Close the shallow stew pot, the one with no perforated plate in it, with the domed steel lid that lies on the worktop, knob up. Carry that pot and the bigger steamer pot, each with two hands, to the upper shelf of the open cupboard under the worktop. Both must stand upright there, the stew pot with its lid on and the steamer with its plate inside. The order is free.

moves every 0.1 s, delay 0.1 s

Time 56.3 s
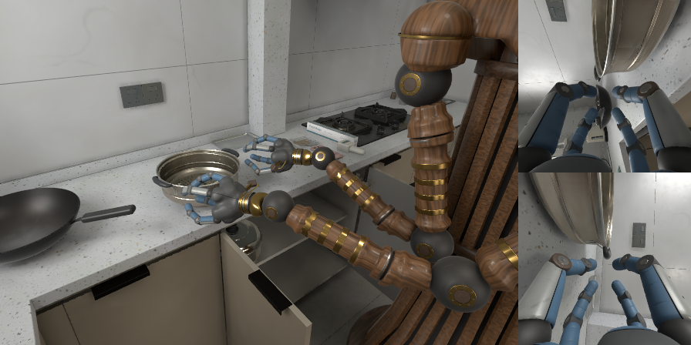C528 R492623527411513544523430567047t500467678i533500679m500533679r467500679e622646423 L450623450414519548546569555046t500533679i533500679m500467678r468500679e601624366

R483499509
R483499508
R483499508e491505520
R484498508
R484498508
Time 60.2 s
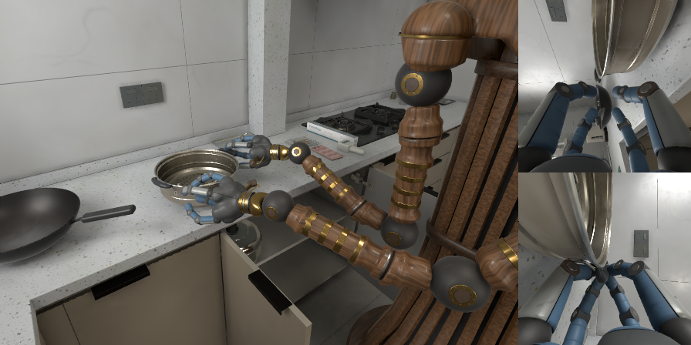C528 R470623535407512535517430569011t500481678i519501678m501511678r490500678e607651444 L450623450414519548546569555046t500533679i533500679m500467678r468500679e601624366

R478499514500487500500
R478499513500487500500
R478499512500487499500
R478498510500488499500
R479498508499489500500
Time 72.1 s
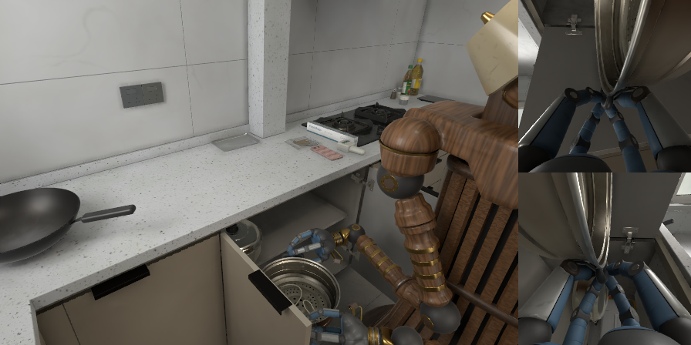C528 R532716490404513473472430566011t500481678i518500678m500511678r489500678e638708412 L534716404404517524528570566011t500520677i519500678m500489678r490501678e697719350

hold
hold
hold
R494497510 L494495516
R487496523500500500500 L487494530
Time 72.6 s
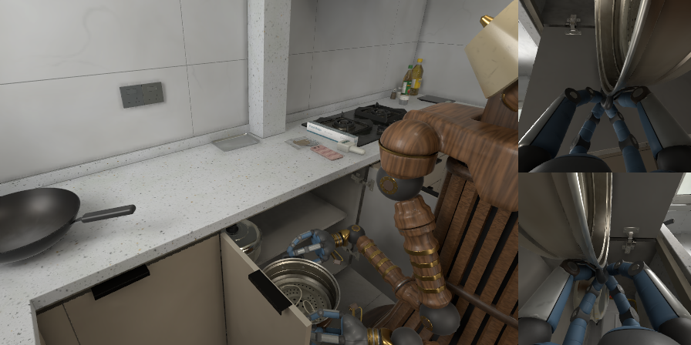C528 R533716490404513473472430566011t500481678i518500678m500511678r489500678e638708412 L534716404404517524528570566011t500520677i519500678m500489678r490501678e697719350

R485496531 L482494538500501500500
R487495534499501500500 L482493541500502500500
R490494536499503500500 L483492543501503501500t499475483i468508478m501531476r537500470
R494494537500504500500 L484493544501504501500
R501495537500505500500i464494474m503471480r531496477 L486493545501506500500
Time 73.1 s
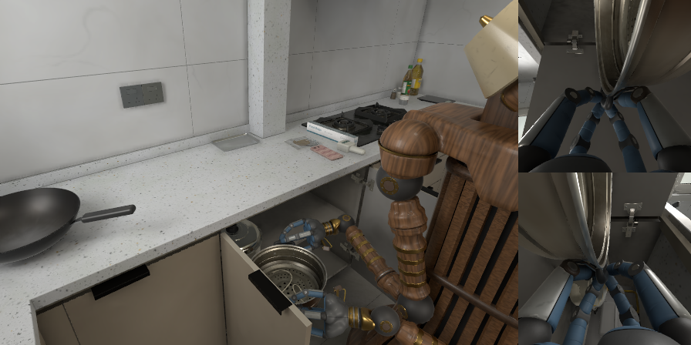C528 R526715510404513477475430567011t500481678i518500678m500511678r489500678e629716427 L524715424405517526530570565011t500520677i519500678m500490678r490501678e682722356

R507495536500506500500e482507516 L488493545501508500500
R516495534500508500500 L492493543501510501500
R524496531500510500500 L496494542501511501500
R531496526500511501500e507498495 L499494539501512501500m501530477
R534497523500512501500e513496492 L501495537501513500500
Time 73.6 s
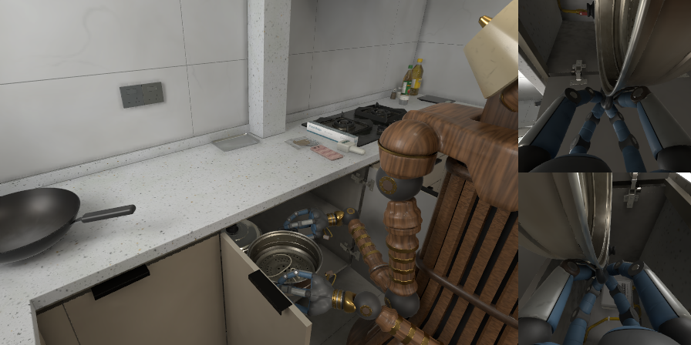C528 R534713530401513492485430569011t500481678i518500678m500511678r489500678e621719435 L519714446410517541540570559011t500520677i519500678m500490678r490501678e668722360

R534498522499512500500 L502496539501513500500
R533498524499511500500 L502496542501512500500
R530499526500511501500 L502497545501512501500
R528499527500511501500e502500502 L501497547501512501500
R525499527500510500500e505500505 L501498547501511500500
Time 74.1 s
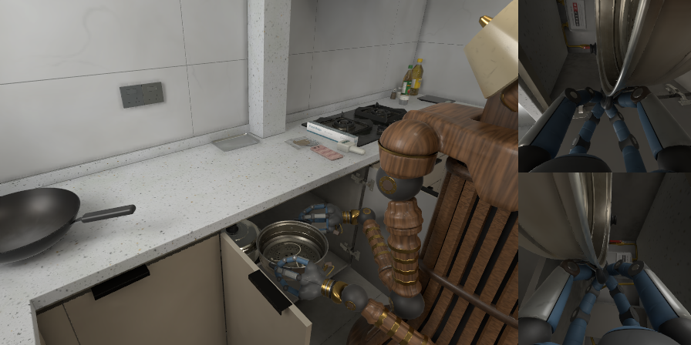C528 R552714546402512514501430571011t500481678i518500678m500511678r489500678e624718433 L519714467422516560552570549011t500520677i519500678m500489678r490501678e657720363

R522499527500509500500e501501507 L501497547500510500500
R520500527500509500500 L501498547500509500500
R518500528500508500500 L501498547501509500500
R516500528500508501500 L501499547501509500500
R515500527499508501500 L500498547501509500500
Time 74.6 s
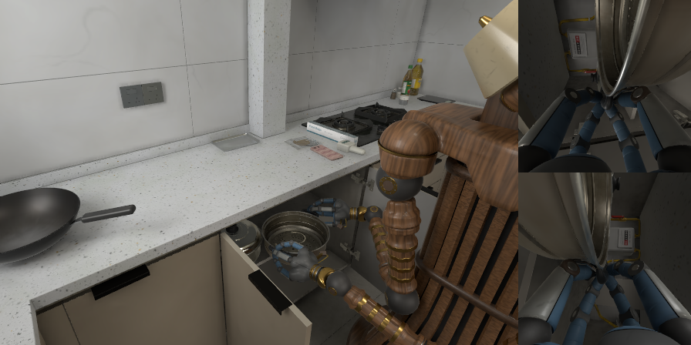C528 R564714563406513531513429570011t500481678i518500678m500511678r489500678e622719438 L518715491433517573560570539011t500520677i519500678m500490678r490501678e641716368

R514500526499507500500 L500498547501508500500
R513500527500507500500 L501498547501508500500
R513500526500508500500 L502498547501509500500
R513499525500508500500 L501498547500509500500m500530478
R512499524500508500500 L501497547500509500500
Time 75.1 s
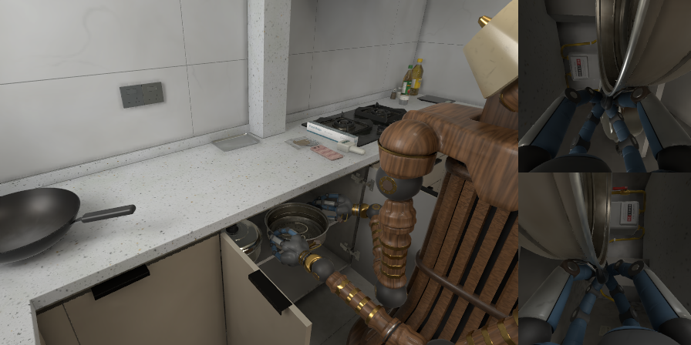C528 R573716579411513545524430567011t500481678i518500678m500511678r489500678e616721446 L517716515445516582565570530010t500520677i519500678m500489678r490501678e623707375

R511499522500507500500 L501497546501508500500
R508498516500506500500 L501497538501508500500
R505498510500506501500 L502495530500507499500
R502498505500505501500t500525484i465500475m500465472r535500472 L503495524500506499500
R502498502500503500500 L503497519500505500500
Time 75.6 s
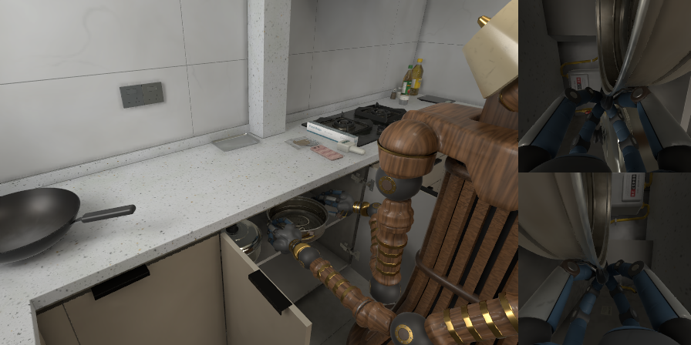C528 R580717590418512556533430563011t500481678i518500678m500511678r489500678e613722450 L515716534457516589569570521010t500520677i519500678m500489678r490500678e601690383

R500500501499502500500 L503500517500504500500
R499503501499503501500 L502502514500503499500e475461516
R498505499500502501500 L501504510e482468516
R497505498 L502504506501502500500e492480515
R498505498 L504503505t499475483i468509479m501529479e499491512
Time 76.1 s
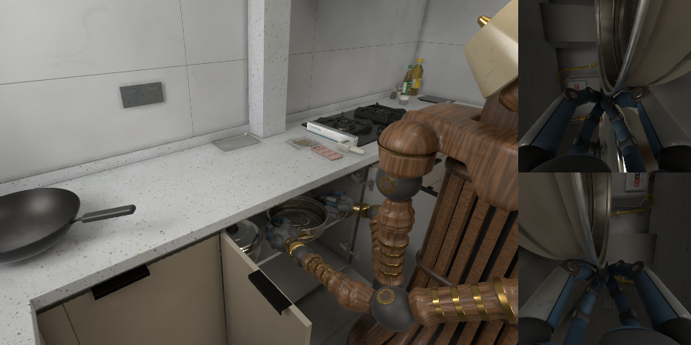C528 R581719592421513561536429561010t500481678i518501678m500511678r489501678e614721448 L514719540461517591569570517010t500520677i519500678m500489678r490501678e586671388

R498503499 L504501504e501496509
R497502498 L505501503e501499507
R497501498 L504500503
hold
hold
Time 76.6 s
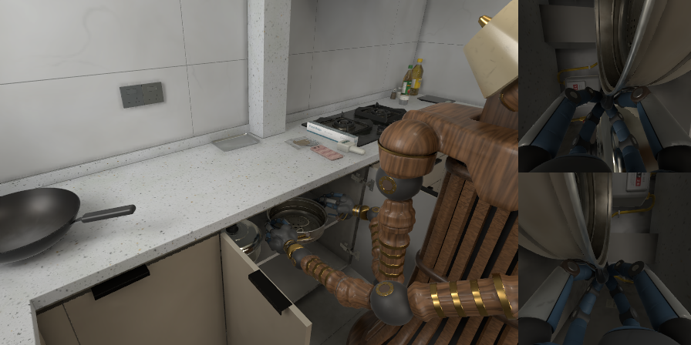C528 R581721592422512561536429561011t500481678i518501678m500511678r489500678e615721448 L514721540462516591569570517011t500520677i519500678m500489678r490501678e586669391

R498500499t500519488i472499482m500472480r527500480 Lt500480488i475507485m500522485r529500479
R499500500t500507497i490500495m500490495r510500495 L504498503t500493497i491503496m500508496r511500494
R500500500t500499500i501500500m500501500r499500500 L504498502t500501500i501500500m500499500r499500500
R500499500t500499500r499500500 L503498501t500501500
R501499501t500498499i501500499m500501499r499500499 Lt500502499i501500499m500499499r499500499
R502499501t500498499i501500499m500502499r498500499 L503498500t500502499i502501499m500498499r498500499
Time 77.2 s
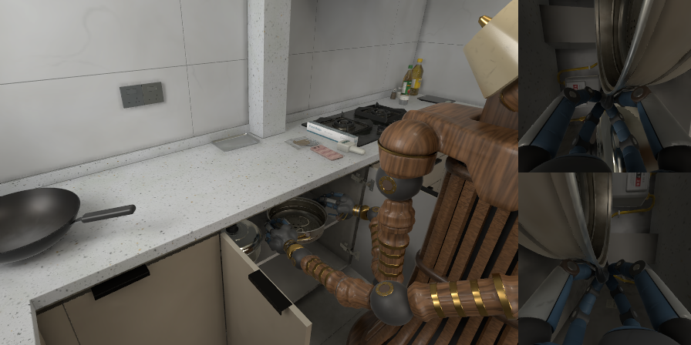C528 R582721592421512560536430561015t500479679i521501679m500513679r487501679e614721448 L514721540462516591569570517014t500522678i521500678m500487678r488500679e586668391

R502499501t500495500i505500500m500507500r493500500 L502498500t500506500i505501500m500493500r493500500
R502499500t500487500i513499500m500517501r483500501e503500501 L501498499t500514501i512500500m500482501r482500500
R503500500t500485500i511499501m500516501r484500501e503500501 Lt500516501i510500501
R502500500t500486501i506499501r488500501e501500501 L502499499t500516502i505500501r488500501
Rt500489502 Lt500513502i501500501
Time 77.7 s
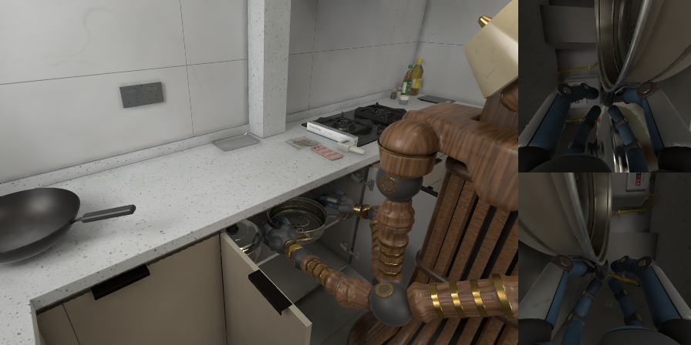C528 R583721593421512560536430561038t500469677i531500678m500526678r474500678e614721450 L513721539462516591569570516038t500531677i531500678m500474678r474500678e585668390

R499500500 Lt500510502
Lt500508502m500499500r498499500
Lt500506503
Rt500496501
hold
Rt500497502 Lt500504502r498499501
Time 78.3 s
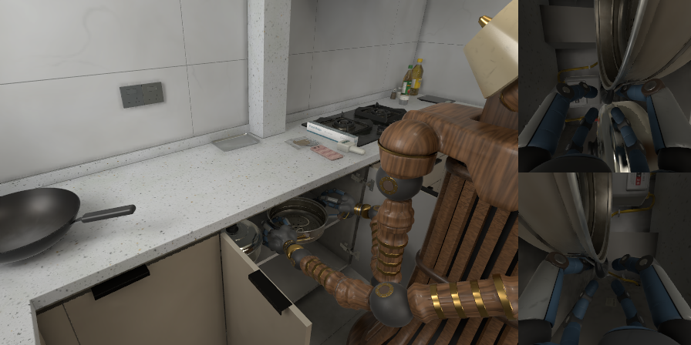C528 R583720593421513560535429561049t500463678i532500679m500531679r469500679e613721451 L513721538463516591569570516051t500540679i532500679m500469679r469501678e585668390

Lt500503502
Rt500498502 Lt500502501
Lt500502501r498499501
Rt500499501 Lt500502501
R502499497500500499500 L504499498501500499500t500501501r498499500
R509498493500499497500t500499500 L506498491503501498500
R516498488499500495500 L510498484504502497500r500500499
R519498483498501494500t500503499 L513498478503503498500t500498499r501501500
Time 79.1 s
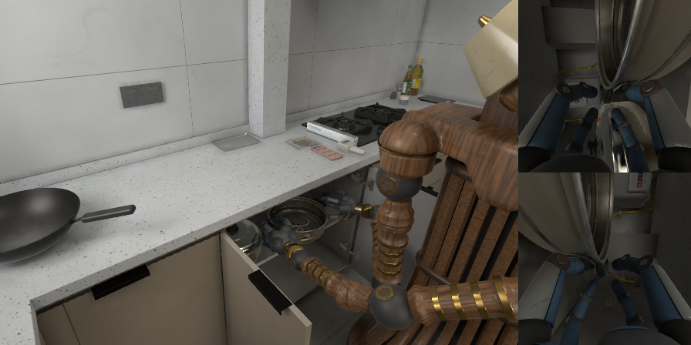C528 R585720592421514559533428562049t500462680i532500679m500531679r469500679e614721450 L515721537464515592570569517051t500539680i532500679m500469679r467499679e584669387

R516498477497501494500t500505499 L519499478500504500500t500495499
R509498473497499494500t500505499 L524499483497504502500t500494499
R503497472499495494500t500503500 L528498489497503501500t500494499r501500500
R499497473502490492500 L529498494498502498500
R497498474503487492500 L529498497499502498500
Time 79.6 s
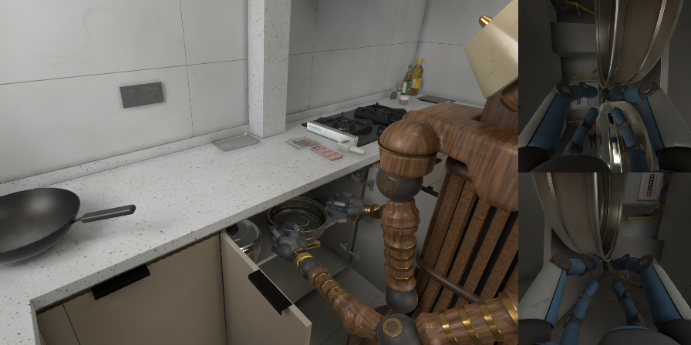C528 R591720579422526557523427565044t500468679i532500679m500531679r468500679e623719439 L525720527469516594572569512045t500533679i532500679m500469679r468500679e586678370

R497499474501486495500 L530499497499502499500
R497501475496488498500 L528501497
R498503478490492500500 L525502497500500502500
R496504487489495502500 L515502500500499503500
R494502499494497502500 L503501506500499502500
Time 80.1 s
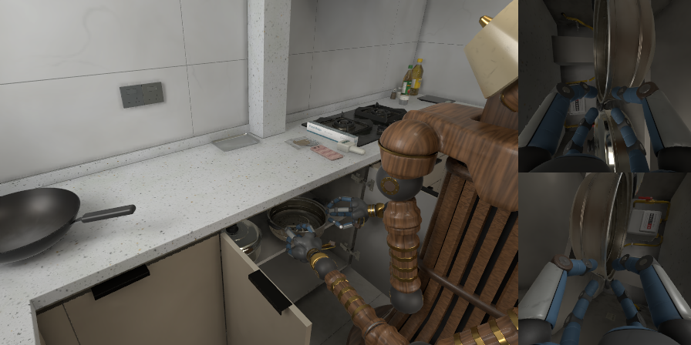C528 R589720564415535539503429571044t500468679i532500679m500531679r468500679e626719438 L540721525471519594573568509043t500532679i532500679m500469679r468500679e602695364

R491501507497498501500 L496500510
R491500510499499500500 L493499511
R491499512 L492499512
R489499514 L491499515t500502501
R487499516 L489499517
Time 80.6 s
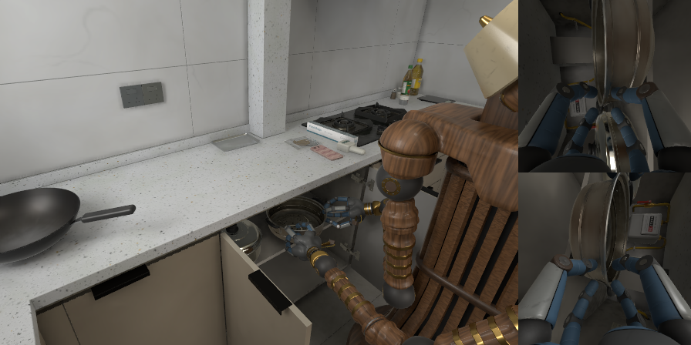C528 R584721567413536534502434575044t500468679i532500679m500531679r468500679e622720445 L539721530470519593571569509042t500530678i532500679m500469679r468500679e601693370

R486499518 L487499518
R485499519 L487499519t500503501
R485499519 L487499519t500503502
R485498518 L487499519t500503502
R486499517 L487499518t500503502
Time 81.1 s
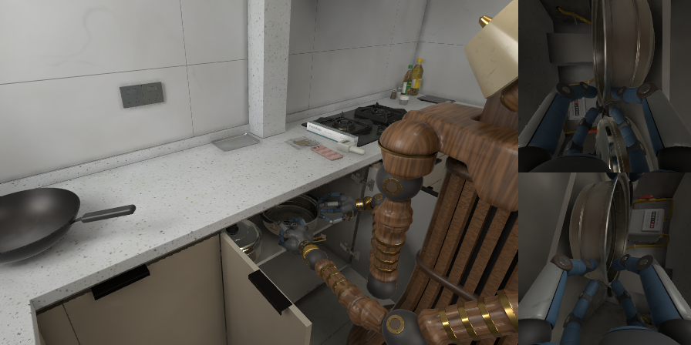C528 R578721577413536533502434575043t500468679i532500679m500531679r468500679e610722457 L532721540470518594571569509042t500531678i532500679m500469679r468500679e591680381

R488499516 L489499515
R489499513 L491499513t500503501
R492498509 L494498509t500503501
hold
R498499501
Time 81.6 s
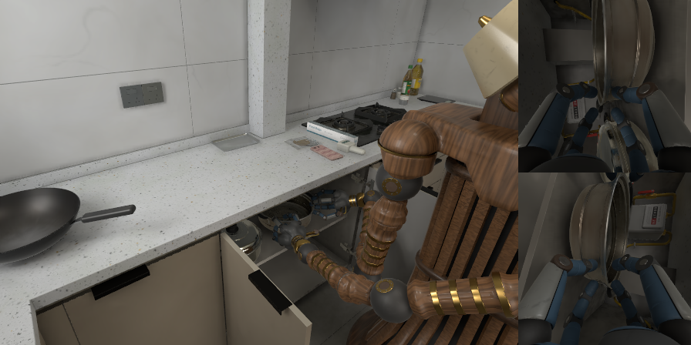C528 R572721584413536533502434575043t500468679i532500679m500531679r468500679e600721465 L526721547470518594571569509044t500532679i532500679m500469679r468500679e586668393

R499499500
hold
Lt500501500
hold
hold
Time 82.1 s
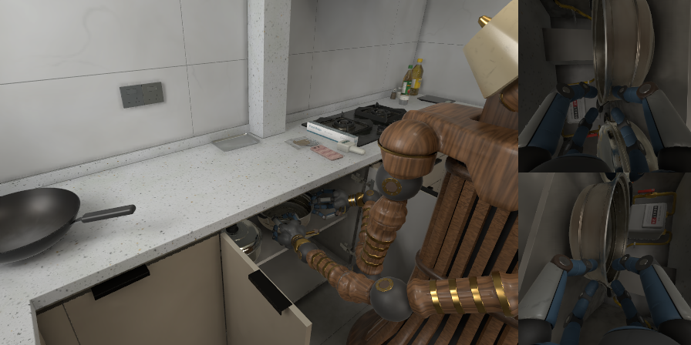C528 R571721584413536534502434575043t500468679i532500679m500531679r468500679e600721465 L526721547470519594571569509045t500533680i532500679m500469679r468500679e586668393

R506499494 L505500493t500500499
R513499485500501500500 L512500484t500499499
R521497478499502498500 L517499476t500498500
R526495475498503497500 L518498471
R529495475497504496500 L517498468500500499500t500499500
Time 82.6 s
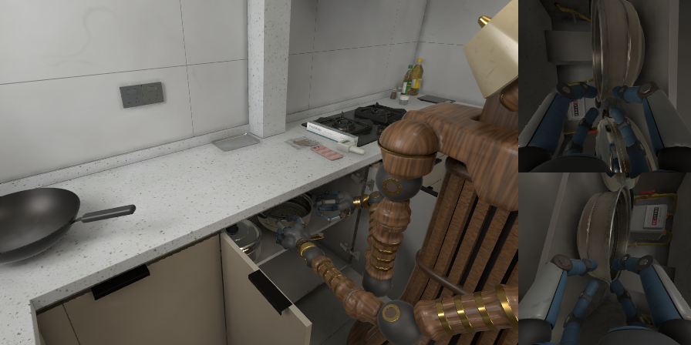C528 R576721579414538535502435576044t500468679i532500679m500531679r468500679e608722458 L530721541470519593572569509044t500533679i532500679m500469679r468500679e590678383

R530494477496505495500e526496474 L515498467500499499500
R531491478495507494500e519496478 L513498467500499499500e528531470
R532490480495508492500e516497482 L511498467500499498500
R531490483494508492500e512498488 L508498469500499498500
R528490486494507492500 L506498473500500498500
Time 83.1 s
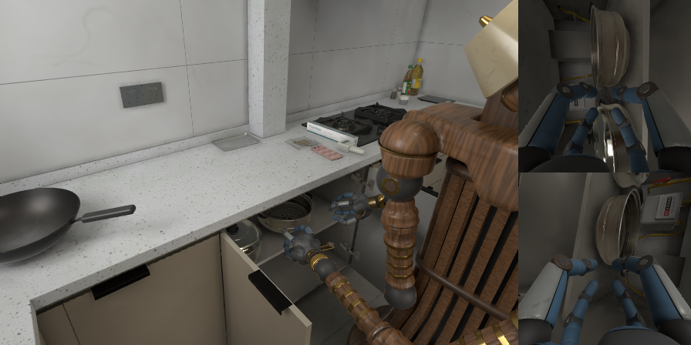C528 R595717565425552542504441581044t500468679i532500679m500531679r468500679e623720444 L537720521468521592573567510043t500532679i532500679m500469679r468500679e605698364

R518494491496505495500 L505499483500500499500
R507498497498502498500 L503500493
hold
hold
R500499500
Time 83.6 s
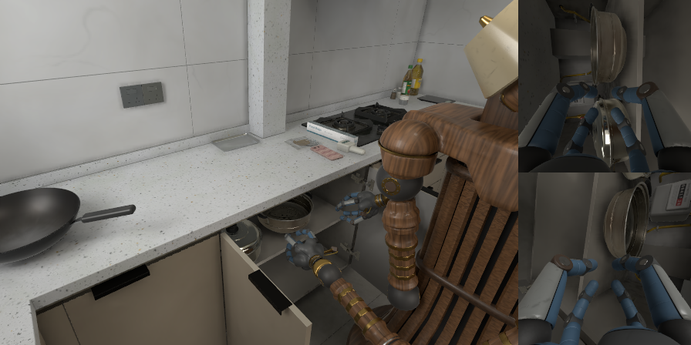C528 R601715562431559543506446584044t500468679i532500679m500531679r468500679e625719442 L538720514468521592574566511043t500532679i532500679m500469679r468500679e610702358

hold
L500500500
R500499499 L499501500
hold
hold
hold
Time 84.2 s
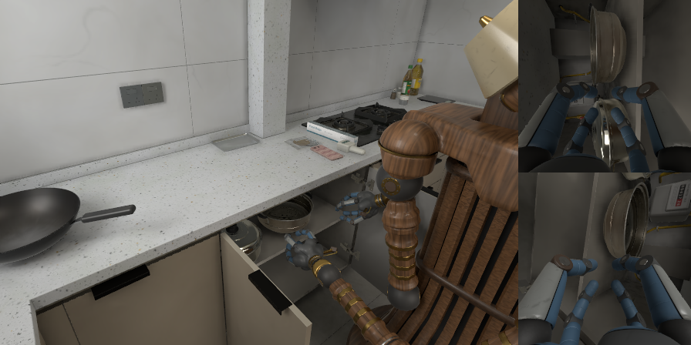C528 R601715562431559543506446584044t500468679i532500679m500531679r468500679e625719442 L538721514468521592574566511043t500532679i532500679m500469679r468500679e609701358

hold
hold
hold
hold
hold
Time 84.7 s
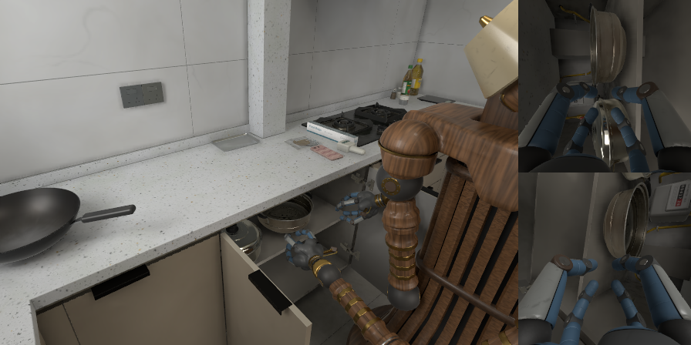C528 R601715562431559543506446584044t500468679i532500679m500531679r468500679e625719442 L538721514468521592574566510043t500532679i532500679m500469679r468500679e609701358

hold
hold
hold
hold
hold
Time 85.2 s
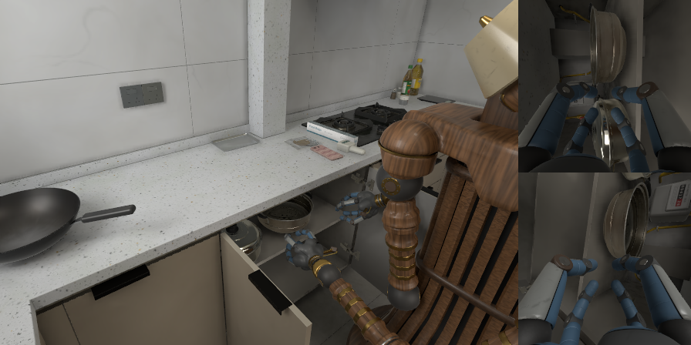C528 R601715562431559543506446584044t500468679i532500679m500531679r468500679e625719442 L538721514468521592574566510043t500532679i532500679m500469679r468500679e609701358

done
